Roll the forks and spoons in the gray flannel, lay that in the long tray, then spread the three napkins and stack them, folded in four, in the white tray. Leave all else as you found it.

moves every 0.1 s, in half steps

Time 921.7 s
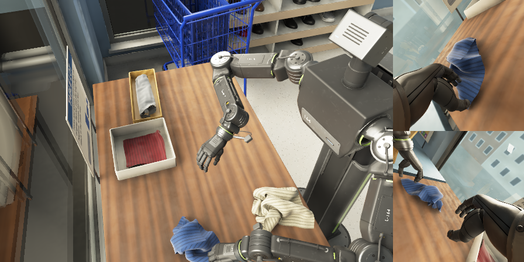C546 R507730427481597482430474434040t512513604i518566606m503566605r489566602l477568592e523694526 L516762356496600501598504481042t513488604i518433605m503433605r489433602l477432592e614718339

L502532501
L502530501
L502524501
L502518501
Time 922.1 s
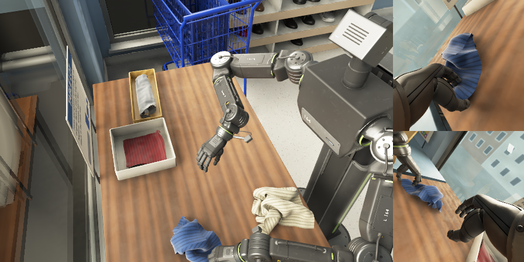C546 R506730427481597482430474434040t512513604i518566606m503566605r489566602l477568592e523694526 L516767356496600501598504482042t513488604i518433605m503433605r489433602l477432592e614720341

hold
hold
hold
hold
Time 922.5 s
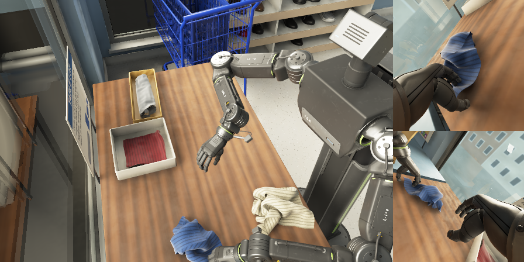C546 R507730427481597482430474434040t512513604i518566606m503566605r489566602l477568592e523694526 L516768356496600500598504482042t512488604i518433605m503433605r489433602l477432592e613720341

hold
Lt500495500i500505500m500505500r500505500l500504500
L503502499500500500500
Li500505500m500505500r500505500l500504500
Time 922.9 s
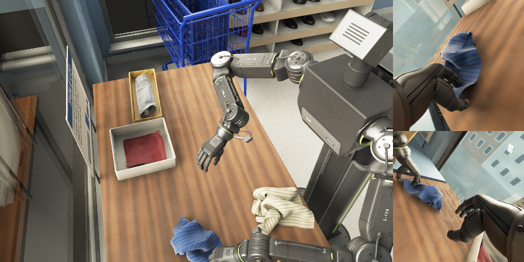C546 R507730427481597482430474434040t512513604i518566606m503566605r489566602l477568592e523694526 L516768356497600500598503482037t513487604i518437605m503437605r489437602l477435592e613720341

Lt500495500i500505500m500505500r500505500l500504500
Li500504500m500505500r500506500l500504500
Lt500495500i500504500m500505500r500505500l500504500
Li500504500m500505500r500506500l500504500
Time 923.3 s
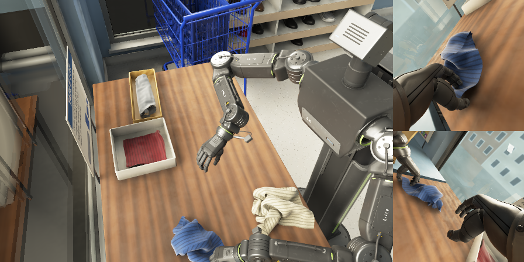C546 R507730427481597482430474434040t512513604i518566606m503566605r489566602l477568592e523694526 L516768356497600500598503482030t513485604i518442605m503443605r489443602l477440592e613720341

Lt500495500i500504500m500505500r500506500l500505500
Lt500494500i500504500m500505500r500506500l500505500
Lt500494500i500504500m500505500r500506500l500506500
Lt500493500i500504500m500505500r500506500l500506500
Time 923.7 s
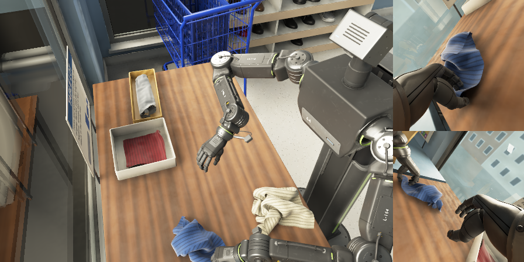C546 R507730427481597482430474434040t512513604i518566606m503566605r489566602l477568592e523694526 L516768356497600500598503482022t513483605i518447605m503449605r489451603l477446592e613720341

Lt500493500i500505500m500505500r500506500l500506500
Lt500492500i500505500m500506500r500506500l500506500
Lt500491500i500505500m500506500r500506500l500506500
Lt500491499i500505500m500506500r500506499l500506500
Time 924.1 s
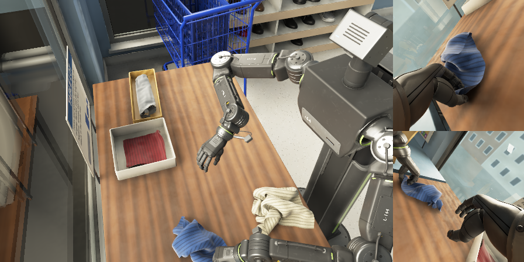C546 R507730427481597482430474434040t512513604i518566606m503566605r489566602l477568592e523694526 L516768356497600500598503482011t513478606i518453605m503456606r489458603l476454592e613720341

Lt500490499i500505500m500506500l500506500
Lt500491499i500505500m500506500l501505500
L502504501t500493500i500505499
Lt500493500i500505499m500500499
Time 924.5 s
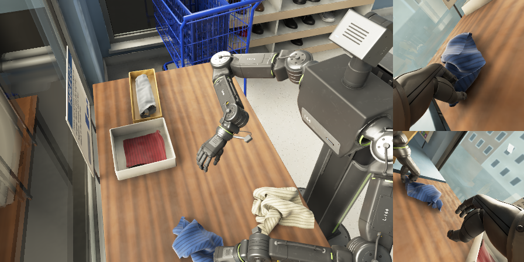C546 R506730427481597482430474434040t512513604i518566606m503566605r489566602l477568592e523694526 L515768356496600500598504481000t513472605i518457606m503461606r489461602l477459592e613720341

Lt500490497i499504498m500503498
Lt502478492i498511496m501507497
Lt503468484i498516492m501510495
Lt504466483i498517492m502510495
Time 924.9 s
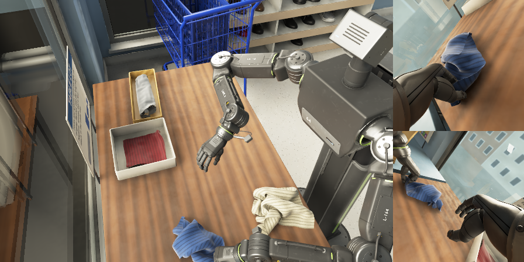C546 R507730427481597482430474434040t512513604i518566606m503566605r489566602l477568592e523694526 L516768356496600500598504481000t513470605i517459605m505461605r489461602l477460592e613720341

hold
hold
Lm502509495
hold
L503502499t504470486i498515493m502508496
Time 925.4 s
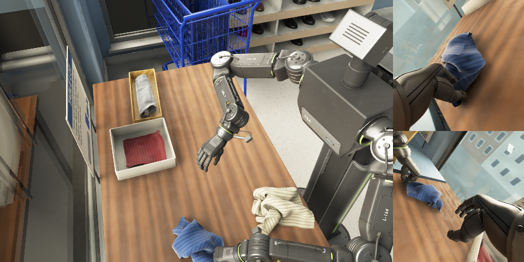C546 R507730427481597482430474434040t512513604i518566606m503566605r489566602l477568592e523694526 L516768356496600500598504481000t513470605i518459605m503461606r489461602l477460592e613720341

L504500502t503472487i498514493
L503494504501500503500t503474488i498513494m501507496
L504486505502500505500t502475489i498512494
L504478505501500510500t502476490
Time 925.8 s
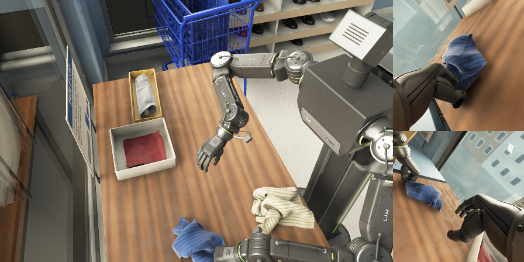C546 R506730427481597482430474434040t512513604i518566606m503566605r489566602l477568592e523694526 L516767357495600501598505482000t513469605i519459605m506461606r489461602l477460592e614720341

L504472505503500511500i497512494m498507496
L504470505503500511500t501477491i497512495
L505470507503500511500i496511495m498508496
L505472507501500510500t501478491
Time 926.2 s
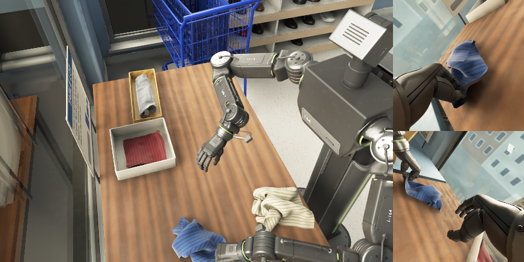C546 R507730427481597482430474434040t512513604i518566606m503566605r489566602l477568592e523694526 L516762358488599502598512482000t513469605i518459605m504460606r489461602l477460592e617720339

L503472506501500510500
L504470505501500510500
L504472505503500511500
L504474505501500510500
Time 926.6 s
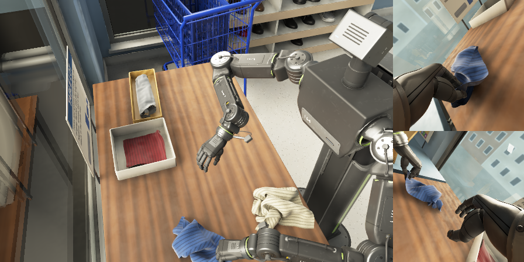C546 R506730427481597482430474434040t512513604i518566606m503566605r489566602l477568592e523694526 L516758358483598503597518482000t514470605i519460605m504460606r489461602l477460592e619720338

L503480504502500508500t501478491
hold
L501494503501500503500
hold
hold
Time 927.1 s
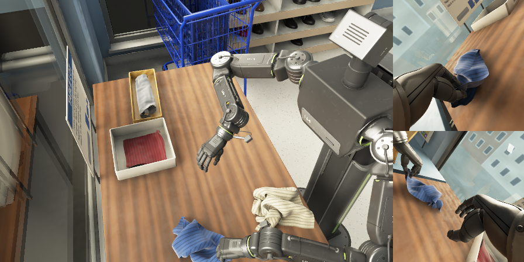C546 R506730427481597482430474434040t512513604i518566606m503566605r489566602l477568592e523694526 L516756359480598504596521482000t514470605i519460605m504460606r489461602l477460592e620720338

hold
L503494504499500502500
L503488506501500503500
L503476511502500505500
L503466515502500508500
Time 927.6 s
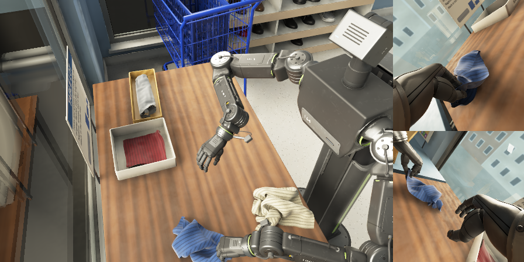C546 R506730427481597482430474434040t512513604i518566606m503566605r489566602l477568592e523694526 L516754360478598504596522482000t514470605i519460605m504460606r489461602l477460592e621719338

L501456519502500513500
L501448523501500514500
L500444525503500515500
L502444526504500514500
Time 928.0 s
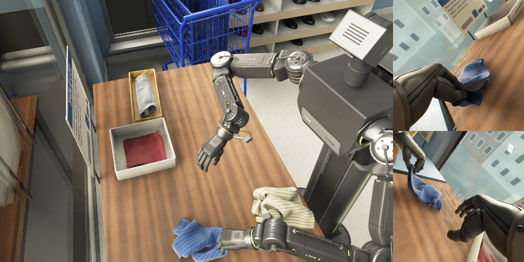C546 R507730427481597482430474434040t512513604i518566606m503566605r489566602l477568592e523694526 L516746363471596505594529482000t514470605i519460605m504460606r489461602l477460592e622719338

L502444526504500514500
L502444526503500515500
L501444528501500514500
L501444528501500514500
